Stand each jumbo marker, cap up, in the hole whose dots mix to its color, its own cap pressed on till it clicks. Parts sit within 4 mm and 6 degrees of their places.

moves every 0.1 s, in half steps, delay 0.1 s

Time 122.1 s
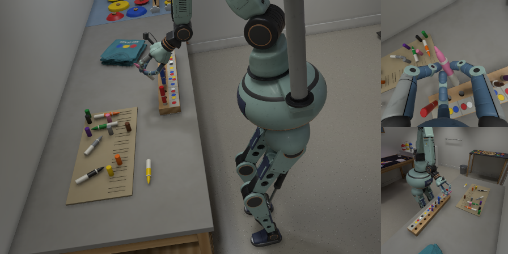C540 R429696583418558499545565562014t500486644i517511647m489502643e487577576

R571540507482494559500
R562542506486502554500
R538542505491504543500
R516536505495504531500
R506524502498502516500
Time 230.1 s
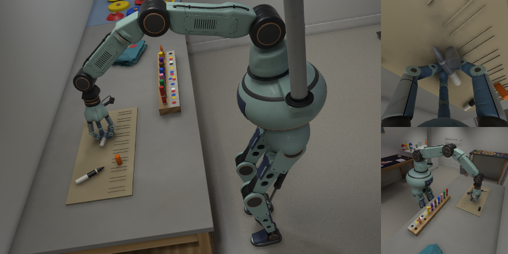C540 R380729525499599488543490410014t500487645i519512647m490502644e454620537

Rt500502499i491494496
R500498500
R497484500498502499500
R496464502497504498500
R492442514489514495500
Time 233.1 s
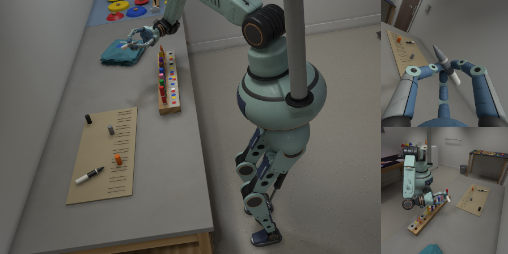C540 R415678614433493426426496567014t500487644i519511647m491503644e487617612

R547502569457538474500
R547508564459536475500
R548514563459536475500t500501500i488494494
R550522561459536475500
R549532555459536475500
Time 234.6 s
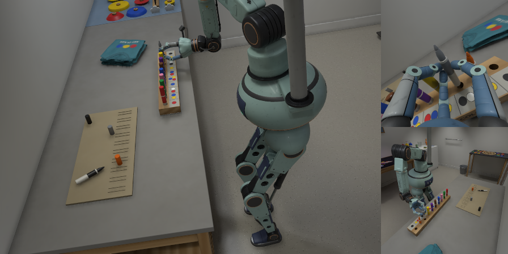C540 R438707644401511509514586549014t500487645i519512647m491503644e500615621

R498500499500500500500i488493494
hold
hold
hold
R502502501503500500500
R502506501506500499500
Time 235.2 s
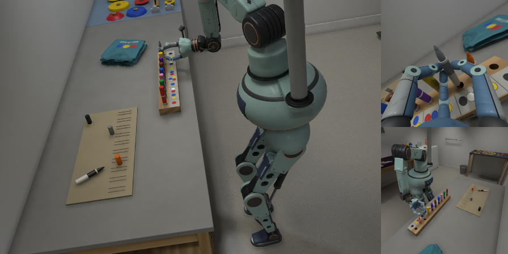C540 R438707644401511509514586550014t500487644i519512647m490503644e499616621

R500510500507500500500
R501512498508500499500
R500510497507500500500
R498506499
R496506499500500500500
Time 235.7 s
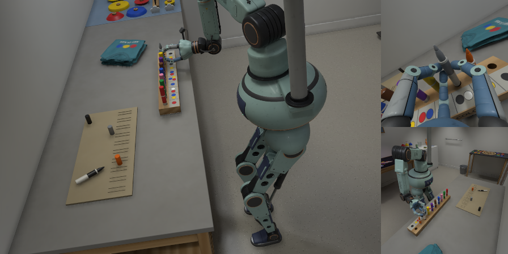C540 R438710643401510510514583555014t500487644i519512647m490503644e499618621

R497506500
R498506499
R500506500
R502508501
R502510501
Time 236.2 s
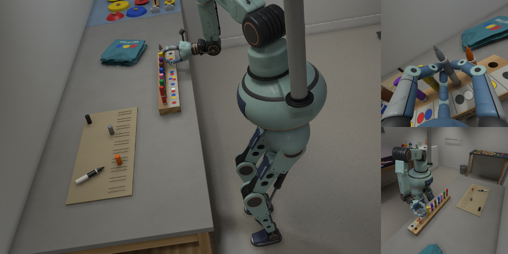C540 R438712643401511510514583554014t500487645i519511647m490503644e498620622

R500510500
R500510500
R500510500499500492500
R500510500499500482500
R498508499499500477500t500500501i488492494
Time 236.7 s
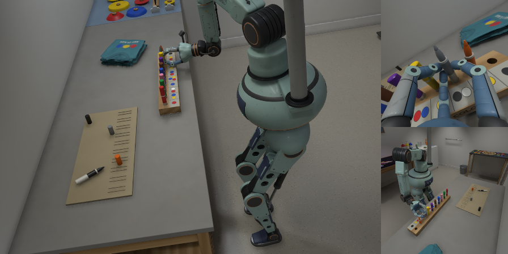C540 R438715644402517509519582554014t500487644i519512647m490503644e498619621

R498508499499500477500
R500508500498500476500
R500510500498500476500
R500508500499500482500
R500504500498500489500
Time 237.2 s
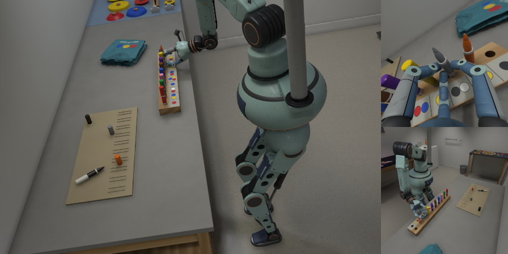C540 R438718644407536509535577553015t500485646i519510646m490503644e497611617

Rt500503498i487493493m506503498
Rt500502498i488494494m505503499
Rt500502499i488494495
Rt500501500i494497498m503502500
R500498500t500500501i500499500m501500500
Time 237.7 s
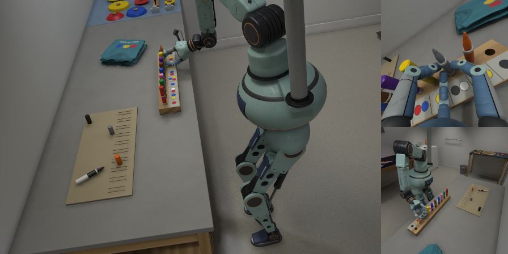C540 R438718644408538509537577552015t500485646i518511646m490503645e497610617

R500496500t500498500i502501500m498501500
Rt500496500i503501500m496502500
R500498500t500490500i506503500m490506501
R500496500t500491500i506503500m491507501
R503488500i502501500m492507501
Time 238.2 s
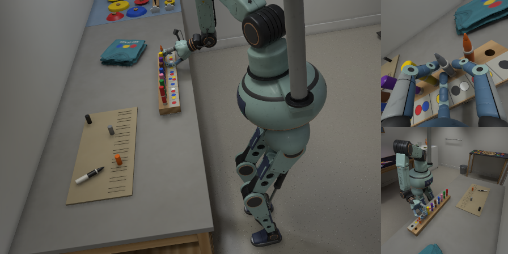C540 R438717644408538509537577552030t500477646i524514647m483507645e498609617

R510478500500498497500i498499500m493507502
R518460496499496492500m496504501
R527436490497492483500t500500501m499501501
R528420476498488476500
R519412454496486472500
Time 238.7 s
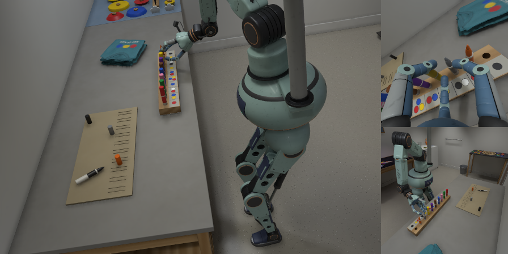C540 R443704641412548504543573553035t500475647i522513647m478513647e503592610

R500418428494484468500t500502499i498499499m502499499
R480438409493482465500t500505498i493496498m506496498
R463460398495482466500t500502499i498499499m502499499
R452476396496484468500t500504499i496498498m505497498
R449488396498484469500t500500501i501500501m499500501
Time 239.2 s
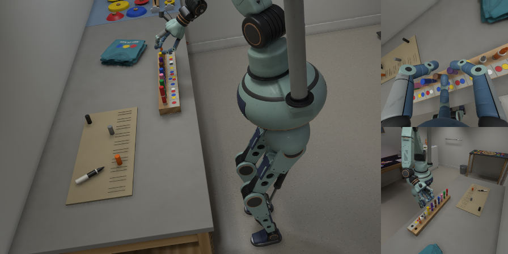C540 R437690617431572489555561557027t500478645i518511645m482511645e503571585

R447494397498484472500t500501500i498499500m502499500
R444500397500484473500t500503499i494497498m505497498
R443504399500486476500t500501500i500500501m501500500
R441508398500488476500t500498501m498502501
R440512399501490478500i504502502
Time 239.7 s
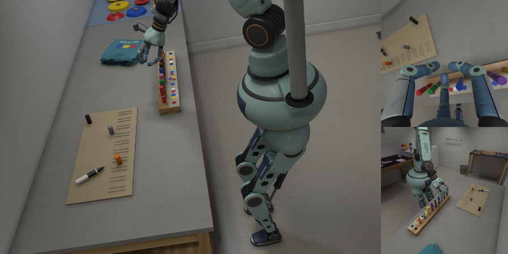C540 R423691589453586482560547565023t500480646i517510646m484510645e495568568

R440516399503490480500t500498501
R441518400503490482500
R440520402505490484500
R441522405505490484500
R441526405505490484500
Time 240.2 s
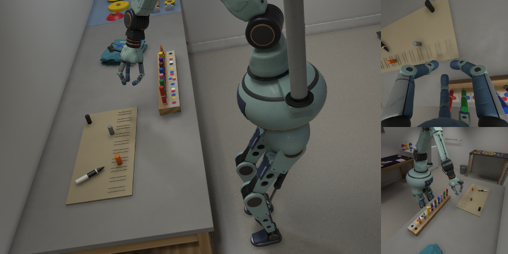C540 R407696562471594481561533572028t500478647i519511646m482511646e482575556

R439530404507492483500
R441534405510492483500
R441540405511494481500
R447548417513496482500
R457558434516496482500
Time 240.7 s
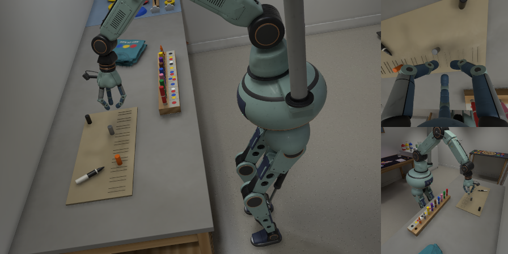C540 R391707537489599490560515579028t500478647i519511646m482511646e466592542

R470560456517496483500
R485550479514498488500
R496532495509500494500
R500514500504500498500
hold
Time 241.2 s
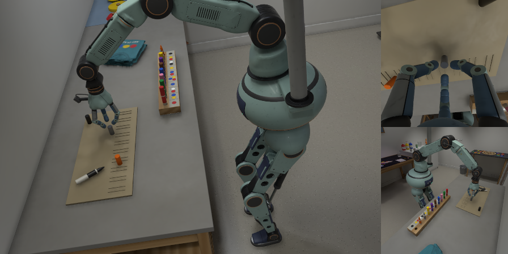C540 R387718531500600500559500581028t500478647i519511646m482511646e459606536

hold
R500500500500500500500
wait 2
R502510501
R503522500
R503528500
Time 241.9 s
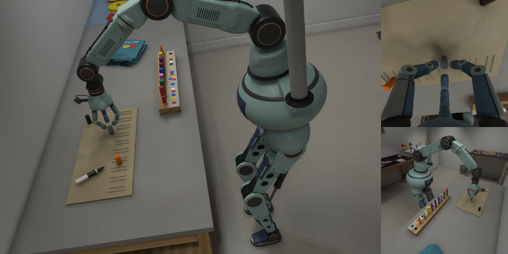C540 R387720531500600500559500581028t500478647i519511646m482511646e458607536

R500524500t500505500i496498500m503498500
R500516500
R500508500t500505500i496498500m503498500
R500504500t500505500i496498500m503498500
Rt500505500i496498500m503498500
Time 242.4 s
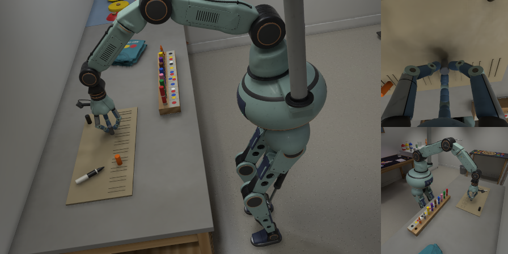C540 R387724531500600500559500581018t500484647i515509647m485509646e457609536

Rt500505500i496497500m503498500
Rt500505497i493496496m506496497
Rt500514492i481489488m518489489
Rt500523485i471483477m528483478
R500498500t500525484i470482476m530483476
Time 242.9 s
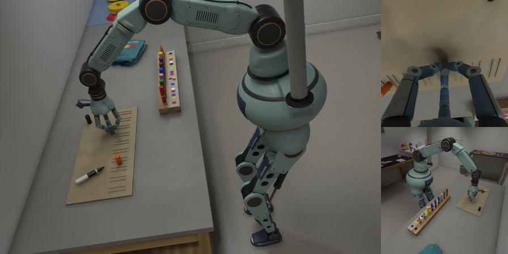C540 R387724531500600500559500581013t500487646i512508646m486508646e457610536

R500482503t500524485
R504464508
R512450528500498500500
R521444553498496499500m529484478
R533442581498496499500
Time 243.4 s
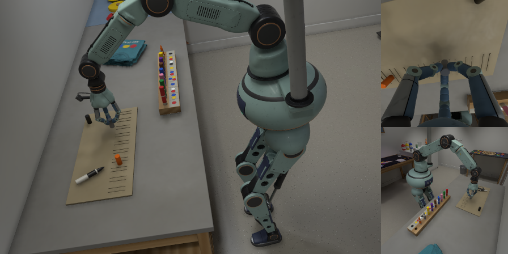C540 R390714537500600500558500581012t500487646i513507646m487508645e461601539

R542450598500494497500
R545456607t500519488i468487476
R546462610501496498500t500513492i474489480m522487482
R546466613501494498500
R538476590t500493507i500503504m496501505
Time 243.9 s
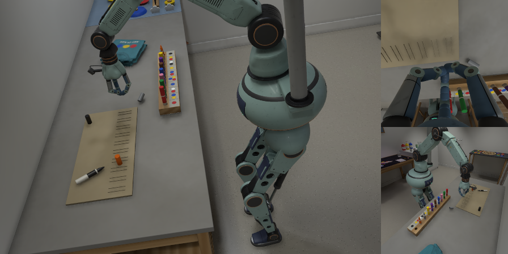C540 R402702566500600500554500584000t500497640i508502643m494505642e470587553

R519488546
Rt500496505i498502502m498500503
Rt500502502i495499500m503499501
R500500500500500500500i495497500m504498500
Rm505498500
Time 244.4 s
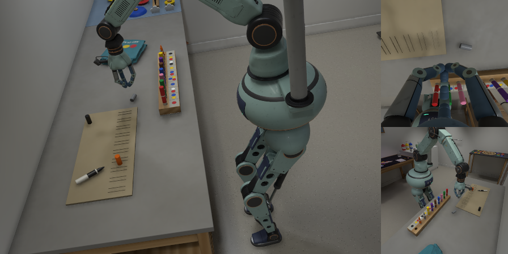C540 R405701571501600500554500584001t500493648i507505648m492505647e472586556

Rt500504498i496497498m504498498
Rt500506497i493496496m506497497
hold
Rt500506497
hold
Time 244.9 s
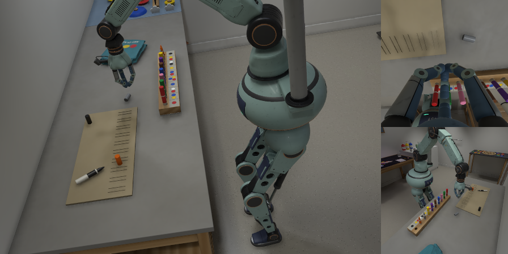C540 R405701572501600500554500584000t500494647i506504648m493505647e472586556

hold
hold
Rt500505497i494496496
hold
hold
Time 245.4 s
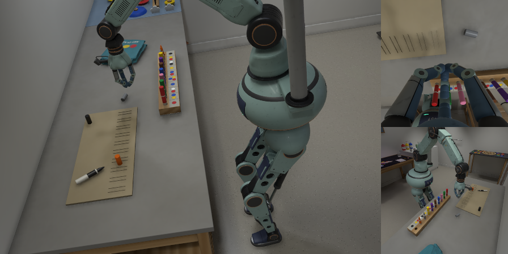C540 R405701572501600500554500584000t500494647i506505648m493505647e472586556

hold
Rt500504498
Ri495497497
R499500502500498500500
R492500514500488500500t500499499i499500498m501499498
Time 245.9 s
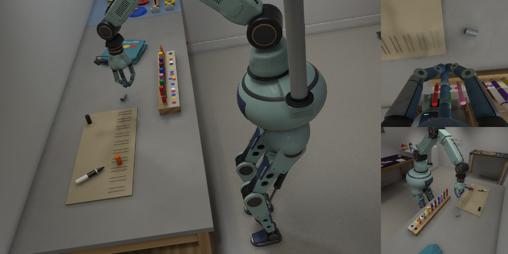C540 R405701572501600500553500585000t500494647i506505647m493505647e472586556

R482504531502474501500t500488499i509505499m492504499
R473520547503462500500t500481500i516509500m485508500
R465540558504452498500t500482500i516509500
R464554560504446498500
R466560557503446500500m495503500
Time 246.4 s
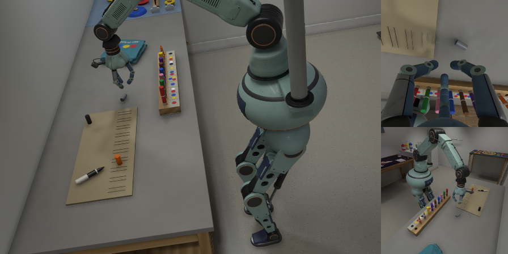C540 R398708584502600502519497598034t500474647i521513647m479512647e465597562

R473568550503446500500t500499500i502500500
R479572539503448500500t500501500i500499500
R485562524503456500500t500501500
R494546508503468500500
R500522500502484501500
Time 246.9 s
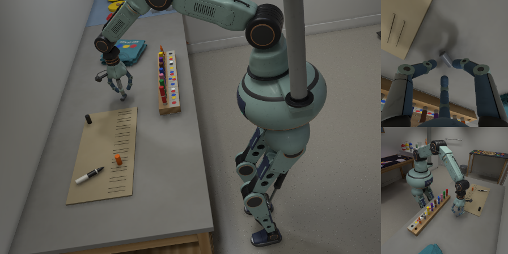C540 R393724593502600505477496597036t500474647i523513646m477513647e459612567

hold
hold
R500500500500500500500
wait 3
R500502500
R498506499500502500500
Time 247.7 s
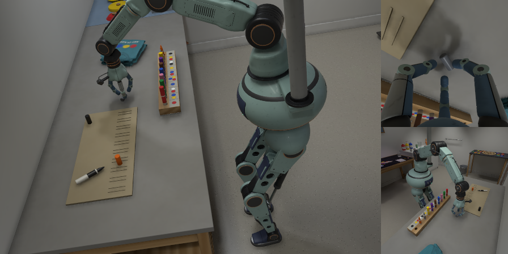C540 R393726593501600505474495597036t500474647i523513646m477513647e459613567

R498510496
R498510496500502500500
R500510497
R498512499
R500512500
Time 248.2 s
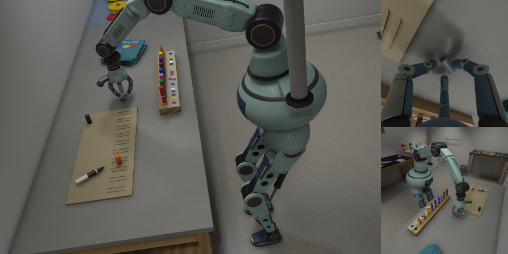C540 R392728592501600505476495597036t500474647i523513646m477513647e458615567

R500512500
R500512500
R500512500
R500510500
R500508500
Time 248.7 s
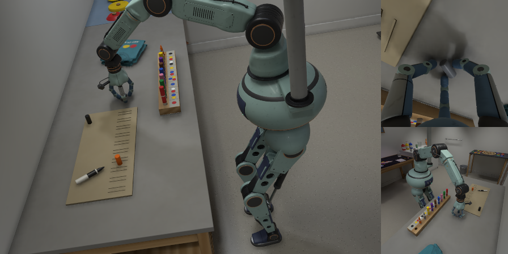C540 R392731592501600505476495597036t500474646i523513646m477513647e458617567

R500500500
hold
hold
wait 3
Rt500504500i496498500m504498500
hold
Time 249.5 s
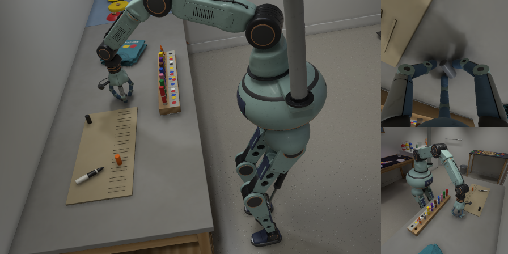C540 R392731592501600505476495597036t500474646i523513646m477513647e458617567

R499502502t500505500i496498500m504498500
Rt500505500i496498500m504497500
Ri498499500m504497500
Rt500499500i501500500m505497500
Rt500501499i498498499m501500499
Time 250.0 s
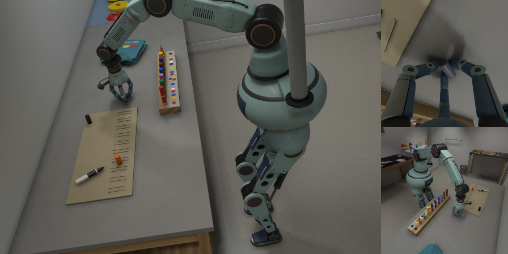C540 R392731592501600505476495597026t500480647i519512647m482509647e458617567

Rt500505498i493495497m504498498
Rt500509497i488493495m508497496
Rt500510497i486492494m511495495
Rt500508497i487491494
R501502498m509498496
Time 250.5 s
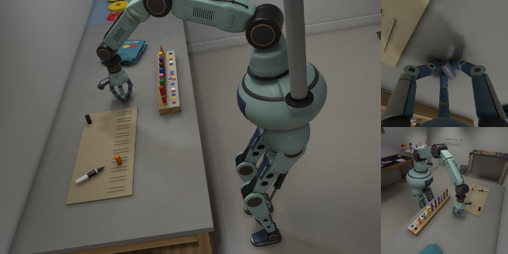C540 R392731592501600505476495597018t500485645i519511647m486505645e458617567

Rm506503498
R500502500m505505499
hold
Ri487490493m506505499
hold
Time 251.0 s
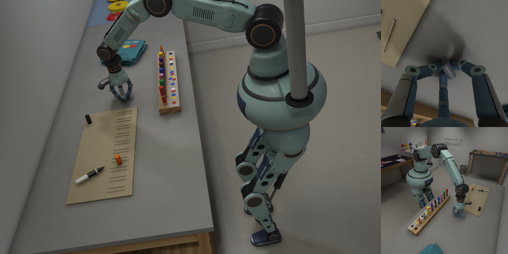C540 R392731592501600505476495597017t500486645i519512647m488504644e458617567

hold
Rt500503499i487489493m507505499
hold
hold
R501484498500502500500
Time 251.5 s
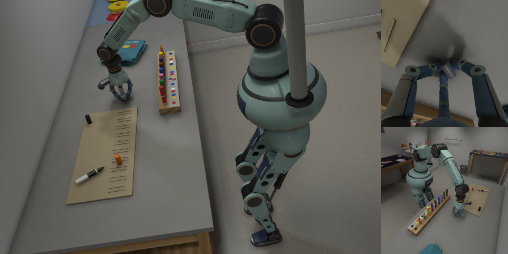C540 R392731592501600505476495597017t500485645i519511647m488505645e458617567

R504464501502504504500
R512438504507512518500t501503498m506505498
R524422508512522531500t500505497i486493493m506498496
R538416515514528542500
R550422524512532548500
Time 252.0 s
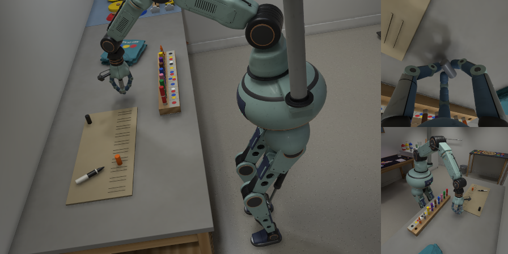C540 R396717594486598512489486598016t500486644i520511647m489504643e467594564

R558428532505532551500
R562440538498528550500t500504499i487491494m506502499
R552458538494520542500
R536474529489512529500
R530480524486508522500
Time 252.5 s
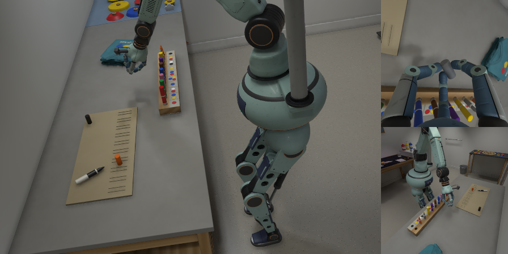C540 R409701603450584522520487597016t500486645i520511647m488503644e484576567

R530480524488508523500m507502498
R540476537483510530500
R556470553472512539500
R564470564462512542500
R564474569458510544500
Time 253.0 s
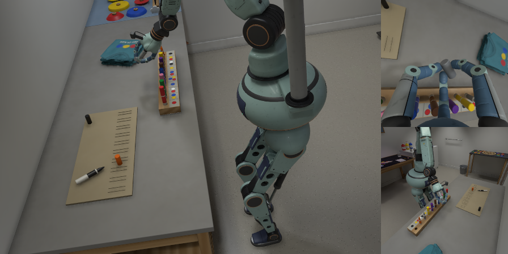C540 R420694613429570512529513595016t500486645i520511647m489504644e494573579

R560480571458508544500
R559484575455508544500i487490493m507502497
R554490579455508544500
R549498585455506544500
R531522580455504544500
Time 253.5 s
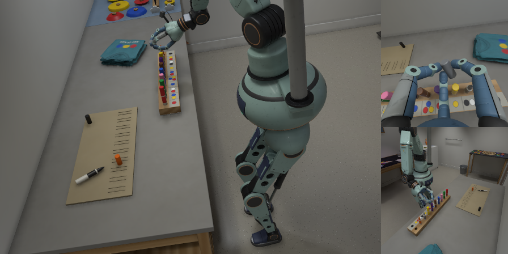C540 R436688632407538497521559578016t500486645i521510647m489504643e503586605

R509546569454502543500t500504498m506503499
R495556544461502536500
R495548516471502526500
R499530502484502515500
R498512499495500506500i485493493m505499497
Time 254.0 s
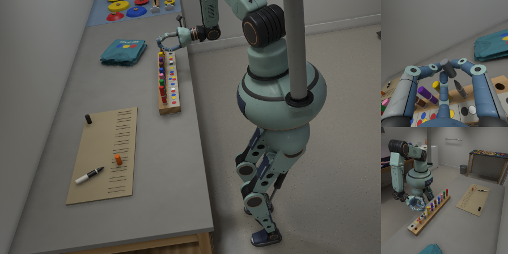C540 R438698644401504491499585552016t500487644i521510647m489504644e503613622

hold
R499502502500502500500
hold
R500500500500500500500
Ri487491494m506502498
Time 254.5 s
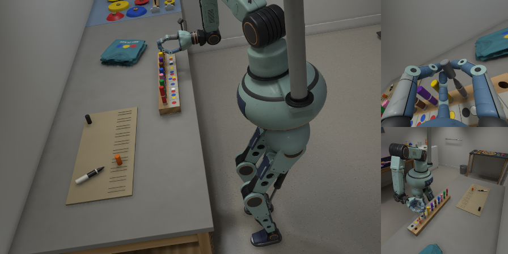C540 R438698644400503491498586551016t500487644i520511647m489503643e503614622

hold
hold
R501508498506500502500
R501520498514500501500
R501526498513500499500
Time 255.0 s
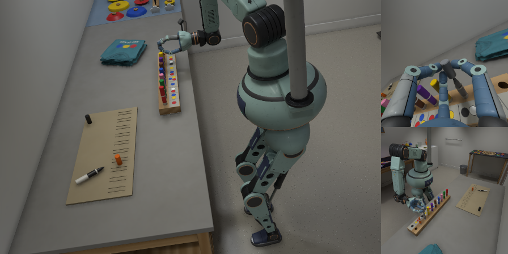C540 R438700644400503491497583556016t500487644i520511647m489503643e503616623

R500526500
R500524500
R500524500i487490493m506503498
R500520500
R500516500
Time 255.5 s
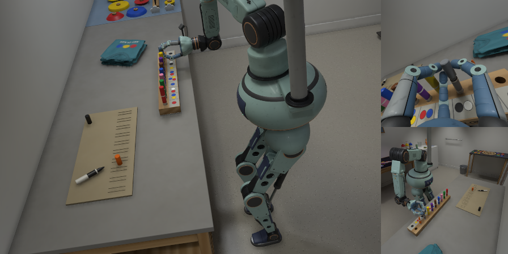C540 R438707644400503491497582558016t500487644i521510647m489504643e502622624

R500512500
R500510500
R500510500
R500512500
Ri485493494m504504500
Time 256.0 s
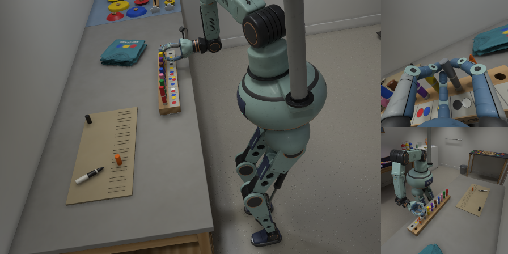C540 R438709644400503491497582558015t500486645i522508647m490502642e502624625

R500508500
Ri483495493m503507501
hold
Ri485495494m501503501
R498502499t500502499i493498498m501503500
R498500499t500499500i501500500m500501500
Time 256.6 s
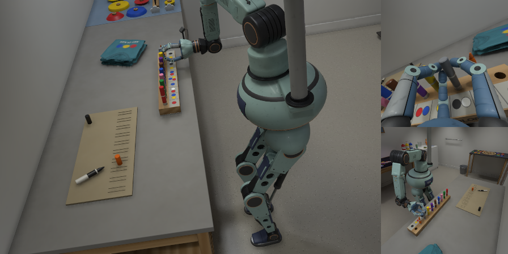C540 R438709644400503491497582558016t500486645i523507647m490501642e502625625

R500500500t500497500i502501500m498502500
R500500500i502501500
R500496500
R500494500m499501500
R504486501
